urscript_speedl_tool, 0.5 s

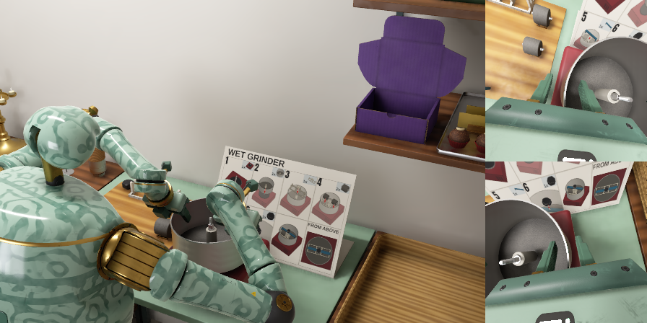R -4 948 1310, 24 84 49, 90 0 -43, 36. L -196 948 1397, 23 84 49, 91 -1 -41, 50. Base. Camera 1133, -1 49 87, 100 2 0

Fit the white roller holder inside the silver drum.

speedl(in_tool([0.021, 0.000, -0.035, 0.01, 0.00, -0.01]), a=5) # right
rq_move(172) # right
speedl(in_tool([0.024, -0.001, -0.038, -0.03, 0.00, 0.00]), a=5) # left
rq_move(138) # left
set_base([0.000, 0.000, 0.000])
